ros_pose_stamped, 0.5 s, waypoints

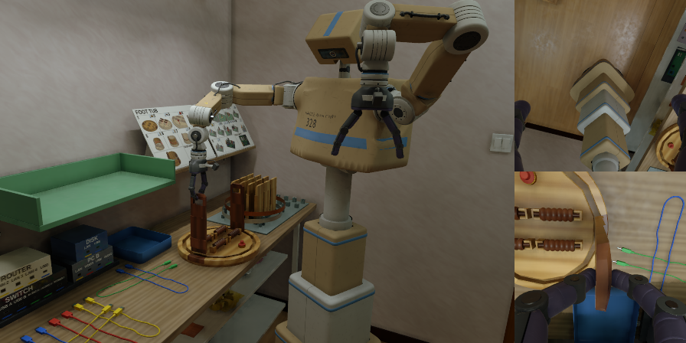R 452 -292 279, 3 2 -100, 87 50 3, 7, tips 0 -9 145, 0 14 146. L 335 402 561, 0 0 -100, 77 -64 0, 126, tips 0 75 146, 0 -74 147. Base. Camera 1030 981 716, -54 -81 -24, -84 55 2
right_pose: {position: {x: 0.4515, y: -0.2925, z: 0.2794}, orientation: {x: 0.502, y: 0.865, z: 0.013, w: 0.007}}
right_gripper: {position: 0.0066}
right_thumb: {thumb_x: 0.0000, thumb_y: -0.0091, thumb_z: 0.1452}
right_index: {index_x: 0.0000, index_y: 0.0142, index_z: 0.1460}
left_pose: {position: {x: 0.3353, y: 0.4016, z: 0.5606}, orientation: {x: 0.906, y: 0.423, z: 0.000, w: 0.001}}
left_gripper: {position: 0.1261}
left_thumb: {thumb_x: 0.0000, thumb_y: 0.0746, thumb_z: 0.1460}
left_index: {index_x: 0.0000, index_y: -0.0740, index_z: 0.1466}
base: {forward: 0.0000, left: 0.0000, turn_left: 0.000}

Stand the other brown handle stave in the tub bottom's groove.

right_pose: {position: {x: 0.4492, y: -0.2956, z: 0.2663}, orientation: {x: 0.505, y: 0.863, z: 0.017, w: 0.005}}
right_gripper: {position: 0.0000}
right_thumb: {thumb_x: 0.0000, thumb_y: 0.0200, thumb_z: 0.1271}
right_index: {index_x: 0.0000, index_y: -0.0308, index_z: 0.1130}
left_pose: {position: {x: 0.3354, y: 0.4015, z: 0.5607}, orientation: {x: 0.906, y: 0.423, z: 0.000, w: 0.001}}
